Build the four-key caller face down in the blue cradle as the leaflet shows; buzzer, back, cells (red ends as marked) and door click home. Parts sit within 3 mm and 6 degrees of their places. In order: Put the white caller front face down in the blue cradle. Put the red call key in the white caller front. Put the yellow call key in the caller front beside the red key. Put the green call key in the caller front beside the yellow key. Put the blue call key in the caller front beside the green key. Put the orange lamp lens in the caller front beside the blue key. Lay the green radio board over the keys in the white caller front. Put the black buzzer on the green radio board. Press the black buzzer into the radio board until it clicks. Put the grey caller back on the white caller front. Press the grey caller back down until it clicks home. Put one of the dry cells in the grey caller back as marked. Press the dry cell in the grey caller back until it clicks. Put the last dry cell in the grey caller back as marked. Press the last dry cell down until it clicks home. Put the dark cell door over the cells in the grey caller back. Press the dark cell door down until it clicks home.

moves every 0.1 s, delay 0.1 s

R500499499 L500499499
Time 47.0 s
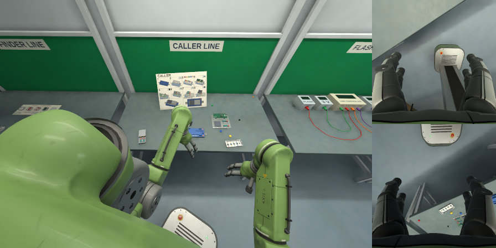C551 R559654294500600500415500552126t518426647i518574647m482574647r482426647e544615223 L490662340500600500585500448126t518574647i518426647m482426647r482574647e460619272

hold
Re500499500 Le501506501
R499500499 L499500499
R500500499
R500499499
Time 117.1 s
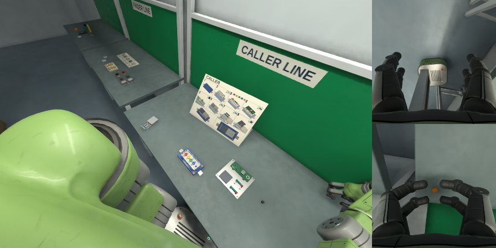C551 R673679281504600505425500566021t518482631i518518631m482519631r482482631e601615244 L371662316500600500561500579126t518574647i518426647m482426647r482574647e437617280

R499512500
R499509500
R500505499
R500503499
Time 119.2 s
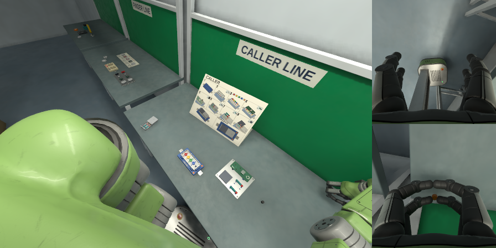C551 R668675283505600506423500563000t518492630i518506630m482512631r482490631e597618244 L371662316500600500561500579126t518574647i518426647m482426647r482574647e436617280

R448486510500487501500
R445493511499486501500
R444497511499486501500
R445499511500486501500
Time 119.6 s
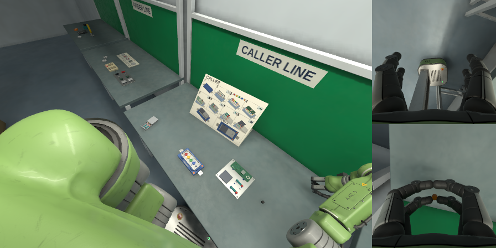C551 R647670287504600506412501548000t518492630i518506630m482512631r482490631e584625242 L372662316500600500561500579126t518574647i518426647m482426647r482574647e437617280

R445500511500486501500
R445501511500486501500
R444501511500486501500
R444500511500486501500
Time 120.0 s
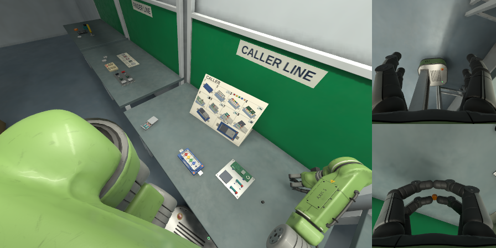C551 R624670292503600507405501530000t518492630i518506630m482512631r482490631e569630239 L372662316500600500561500579126t518574647i518426647m482426647r482574647e437617280

R445500511499486501500
R445501511499485501500
R445501511500486501500
R445500511500486501500
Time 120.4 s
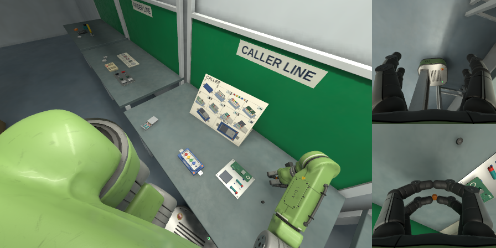C551 R602670297502600507401501510000t518492630i518506630m482512631r482490631e558632235 L372662316500600500561500579126t518574647i518426647m482426647r482574647e437617280

R446500511500486501500
R446500511500486501500
R446501511500486501500
R446500511500486501500
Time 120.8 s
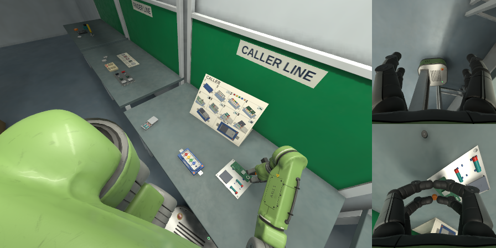C551 R579670302500600507400501491000t518492630i518506630m482512631r482490631e551633232 L372662316500600500561500579126t518574647i518426647m482426647r482574647e437617280

R446500511500486501500
R446500511501486501500
R446500511501486501500
R446500511500486501500
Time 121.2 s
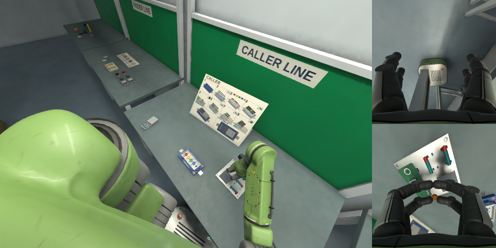C551 R556670307499600507404501471000t518492630i518506630m482512631r482490631e546634231 L372662316500600500561500579126t518574647i518426647m482426647r482574647e437617280

R446500511500487501500
R446500511500487501500
R446501511500486501500
R447504511500486501500
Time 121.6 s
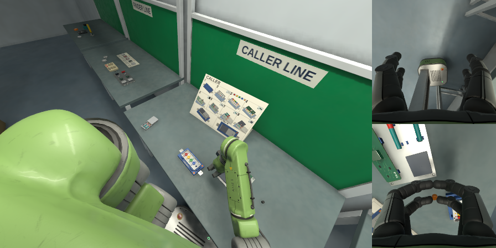C551 R534670312498600506412501453000t518492630i518506630m482512631r482490631e542634235 L372662316500600500561500579126t518574647i518426647m482426647r482574647e437617280

R451507510501488501500
R458511509501491501500
R470514506500494501500
R484515503500497501500
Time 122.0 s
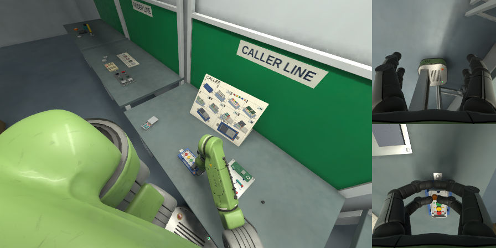C551 R514674316497600505420501440000t518492630i518506630m482512631r482490631e537634241 L372663316500600500561500579126t518574647i518426647m482426647r482574647e438617280

R494512501
hold
hold
hold
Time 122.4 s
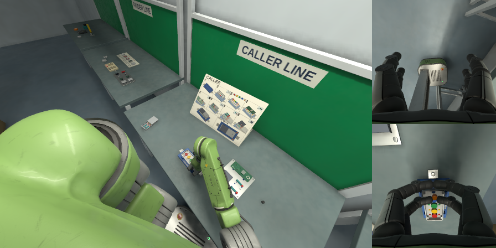C551 R511678317497600505421500438000t518492630i518506630m482512631r482490631e536636242 L372662316500600500561500579126t518574647i518426647m482426647r482574647e438617280

hold
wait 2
R502500499
hold
hold
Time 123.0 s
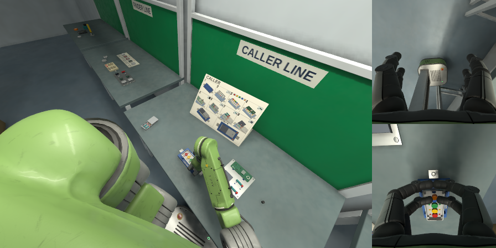C551 R512678317496600505421500439000t518492630i518506630m482512631r482490631e536636242 L372662316500600500561500579126t518574647i518426647m482426647r482574647e438617280

hold
R500501499
R501503499
R501504499
R501505500
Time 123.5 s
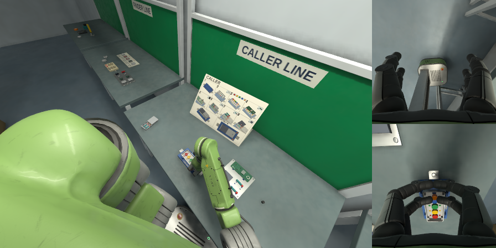C551 R512678317496600505421500438000t518492630i518506630m482512631r482490631e536636242 L372662316500600500561500579126t518574647i518426647m482426647r482574647e438617280

R501504500
R501503499
hold
hold
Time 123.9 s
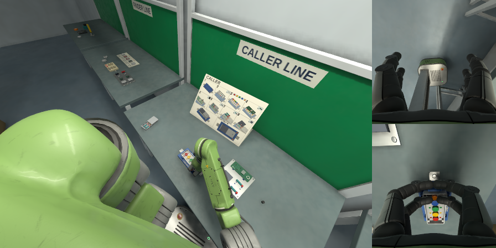C551 R512680317496600505421500438000t518492630i518506630m482512631r482490631e536637242 L372662316500600500561500579126t518574647i518426647m482426647r482574647e438617280

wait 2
Rt500500499i500499500r500504498
Rt500498500i500503500m500498498r500501498
Rt500495501i500507501m500501499r500498499
Rt500495501i500508500m500502499r500497499
Rr500497500
Rt500498500i500503500
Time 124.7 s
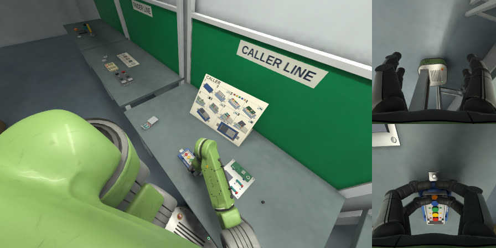C551 R512680317496600505421500438007t518488630i518511630m482513630r482488630e536637242 L372662316500600500561500579126t518574647i518426647m482426647r482574647e438617280

hold
hold
R500496499
R500490499
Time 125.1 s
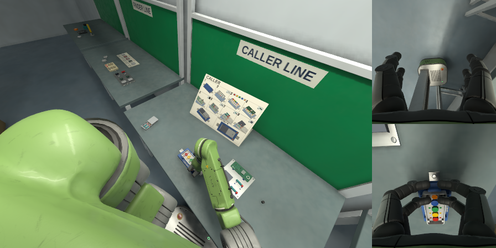C551 R512680317496600505421500438012t518486630i518514630m482514630r482486630e536637242 L372662316500600500561500579126t518574647i518426647m482426647r482574647e438617280

R501484499
R501480499
R500480499
R500483499
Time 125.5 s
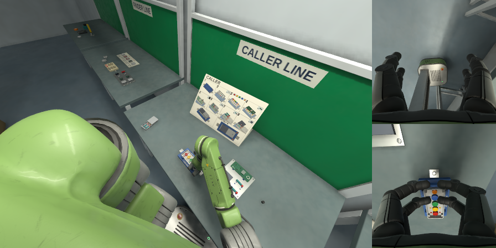C551 R512676317496600506421500438012t518486630i518514630m482514630r482486631e536635242 L372662316500600500561500579126t518574647i518426647m482426647r482574647e438617280

R500488499
hold
hold
hold
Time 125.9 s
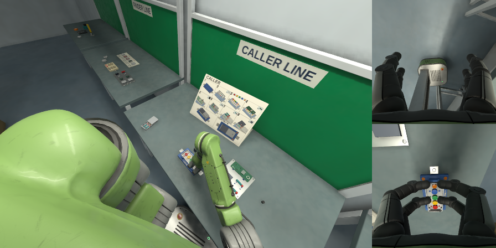C551 R512670317496600506421500439012t518486630i518514630m482514630r482486631e536633244 L372662316500600500561500579126t518574647i518426647m482426647r482574647e438617280

B500501499
B500506497
B499513495
B499521492
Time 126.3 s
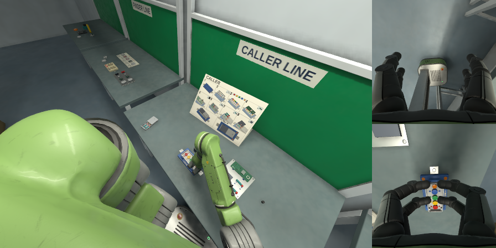C551 R512670317496600505421500438012t518486630i518514630m482514630r482486631e535633244 L372662316500600500561500579126t518574647i518426647m482426647r482574647e437617281

R498500500500499500500 B499527489
B499533485
R499500501500500500500 B498539483
B498545481
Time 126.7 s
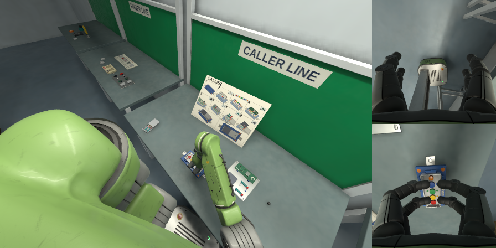C551 R512670317496600506422500438012t518486630i518514630m482514630r482486631e535633244 L372662316500600500561500579126t518574647i518426647m482426647r482574647e437617280

B498549479
B498553477
B497557476
B497560475
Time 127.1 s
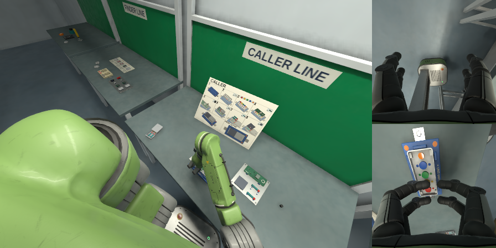C551 R512670317496600506421500438012t518486630i518514630m482514630r482486631e535633244 L372662316500600500561500579126t518574647i518426647m482426647r482574647e437617280

B498561474
B498562473
B498563473
B498562474
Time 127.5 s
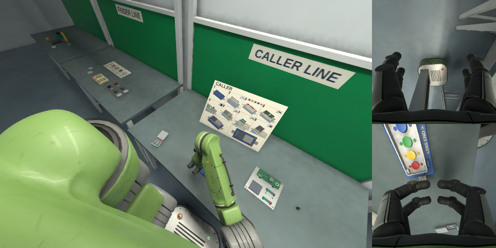C551 R512670317496600506421500438012t518486630i518514630m482514630r482486631e536633244 L372663316500600500561500579126t518574647i518426647m482426647r482574647e438617280

B498561474
B498559475
B498556476
B498552478
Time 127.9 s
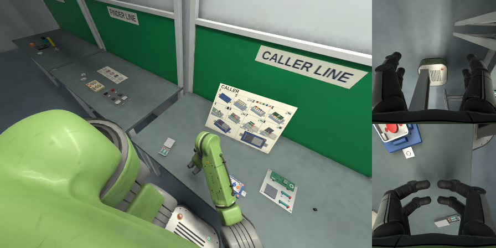C551 R512670317496600506421500438012t518486630i518514630m482514630r482486631e536633244 L372663316500600500561500579126t518574647i518426647m482426647r482574647e438617280

B498548480
B498543482
B498537484
B498531486
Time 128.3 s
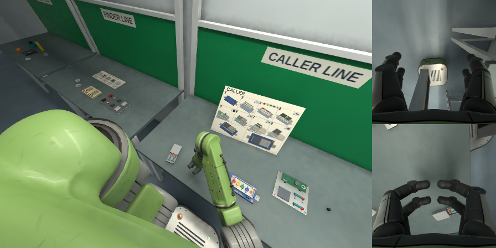C551 R513670317496600505421500438012t518486630i518514630m482514630r482486631e536633243 L372663316500600500561500579126t518574647i518426647m482426647r482574647e438617280

B499525489
B499518493
B499511496
hold
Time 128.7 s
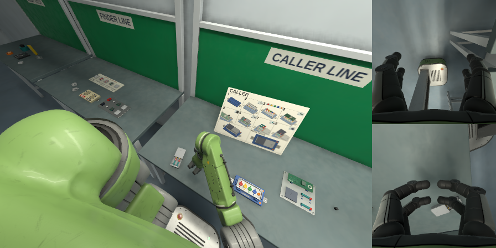C551 R513670317496600505421500438012t518486630i518514630m482514630r482486631e537633243 L373663316500600500561500579126t518574647i518426647m482426647r482574647e439617280

hold
R501499498
hold
hold
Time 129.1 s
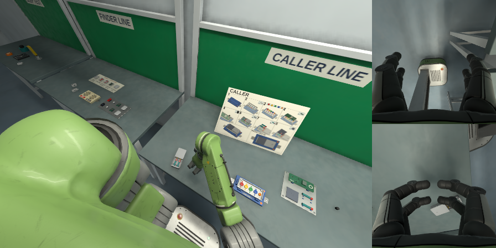C551 R512670317496600506421500438012t518486630i518514630m482514630r482486631e536633244 L372662316500600500561500579126t518574647i518426647m482426647r482574647e438617280

R501500500
R509500498t500494500i500506500m500506500r500494500
R520499496500499500500t500491500i500509500m500509500r500491500
R535499495500498500500
